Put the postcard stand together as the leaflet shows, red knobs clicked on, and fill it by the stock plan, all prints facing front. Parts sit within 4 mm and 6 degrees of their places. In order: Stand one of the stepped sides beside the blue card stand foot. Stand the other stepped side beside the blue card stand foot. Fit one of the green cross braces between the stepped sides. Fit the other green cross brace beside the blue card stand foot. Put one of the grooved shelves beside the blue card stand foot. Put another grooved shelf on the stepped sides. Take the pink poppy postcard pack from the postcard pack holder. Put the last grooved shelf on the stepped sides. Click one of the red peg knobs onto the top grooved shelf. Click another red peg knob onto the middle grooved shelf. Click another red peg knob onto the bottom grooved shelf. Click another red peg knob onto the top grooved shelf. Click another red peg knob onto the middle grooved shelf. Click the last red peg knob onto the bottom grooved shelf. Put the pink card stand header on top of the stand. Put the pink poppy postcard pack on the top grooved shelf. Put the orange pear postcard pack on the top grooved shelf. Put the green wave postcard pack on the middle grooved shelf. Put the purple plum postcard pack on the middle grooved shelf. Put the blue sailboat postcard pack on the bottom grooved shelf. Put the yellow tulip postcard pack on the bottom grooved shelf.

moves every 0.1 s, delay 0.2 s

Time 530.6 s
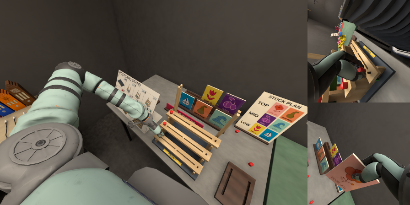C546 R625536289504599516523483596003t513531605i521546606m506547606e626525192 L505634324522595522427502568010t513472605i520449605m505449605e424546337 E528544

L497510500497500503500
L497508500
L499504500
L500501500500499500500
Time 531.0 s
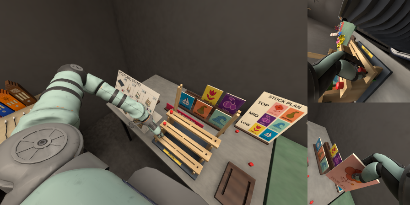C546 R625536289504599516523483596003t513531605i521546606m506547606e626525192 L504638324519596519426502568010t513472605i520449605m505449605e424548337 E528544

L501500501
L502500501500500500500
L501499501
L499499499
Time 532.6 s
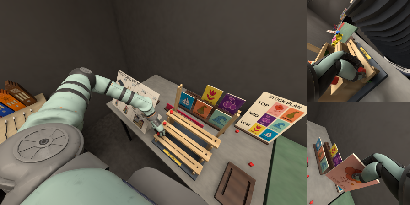C546 R625536289504599516523483596003t513531605i521546606m506547606e626525192 L505639325502600500426502567010t513472605i520449605m505450605e430552339 E528544

L500500499t500496499i500502500m500502499
L500501499t501500500i500500501m500501500
L500501499t500501500i500499500m500499500
Lt500502500i500498500m500498500
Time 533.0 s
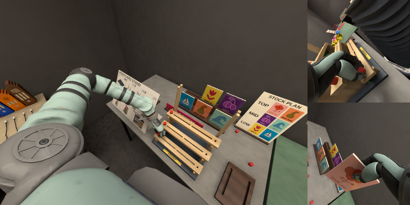C546 R625536289504599516523483596003t513531605i521546606m506547606e626525192 L505640325502600500426502567011t512473605i520449605m505449605e431553339 E528544

Lt500502500i500497500m500497500
L499499498t500503500i500497500m500497500
L499494498500500501500t500505500i500495500m500495500
L499484499500500502500i500497500
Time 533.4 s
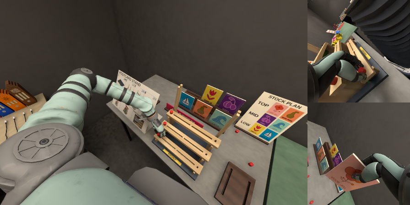C546 R625536289504599516523483596003t513531605i521546606m506547606e626525192 L505640325502600500426502567017t513476605i520446606m505446605e431553339 E528544

L499483499e501486501
L499491499t500501499i500499500
hold
hold
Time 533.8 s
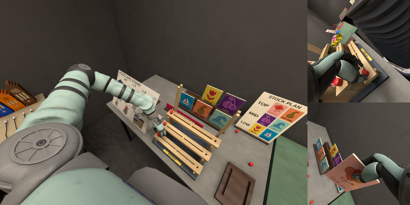C546 R625537290504599516523483596003t513531605i521546606m506547606e626525192 L505635325500600500426500567024t512479605i520443606m505443605e431549340 E528544

hold
Lt500495500i500506500m500505500
L500500499t500496500
Lt500496500i500506500m500505500
L499500500t500496500i500506500m500505500
L499501500i500506500m500505500
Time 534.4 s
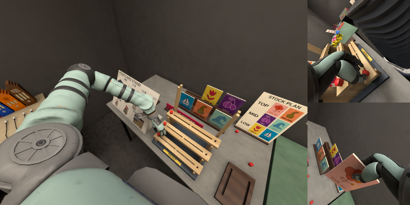C546 R625537290504599516523483596003t513531605i521546606m506547606e626525192 L505636325500600500426500567017t513476604i520447606m505446605e431549340 E528544

L499503499t500497500i500506500m500505500
L499505499t500496501i500507500m500505500
L499506499t500496500m500505500
L499507500t500499499i499502499m500501499
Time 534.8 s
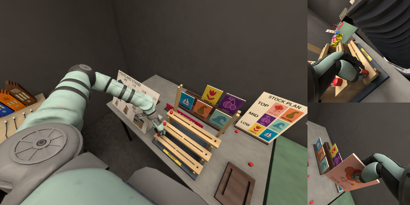C546 R625537290504599516523483596003t513531605i521546606m506547606e626525192 L505637325500600500426500567007t513473604i520454606m505452605e432550340 E528544

L499509500t501495498i499502498m500502498
L498509500t501493498i499503498m500502498
Li499502498
L498502501i499501498
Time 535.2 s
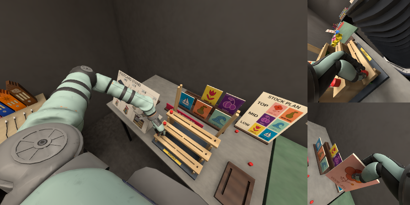C546 R625537290504599517523483596003t513531605i521546606m506547606e626525193 L506638325500600500426500567006t512474604i520457606m505453605e432551341 E528544

L498496501
L498496501
Li499504498m500505498
Lt501493498i499504499
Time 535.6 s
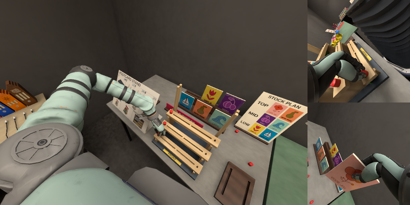C546 R625537290503599516523483596003t513531605i521546606m506547606e626525192 L505637325500600500426500567004t513471604i520457605m505452605e431550340 E528544

Lt501492498i499505499
L499497499
L499490499t500499499i500499500m500501499
L499483500t500507501i501491501m500493501
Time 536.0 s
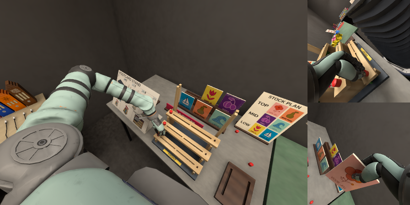C546 R625537289504599516523483596003t513531605i521546606m506547606e626525192 L505637325500600500426500567000t513467603i519458605m505455604e431550340 E528544

L499481500t499511502i501486501m500488502
L499483499t500510501m500489501e500488500
L499490498i500492500
Lt500503500m500497500
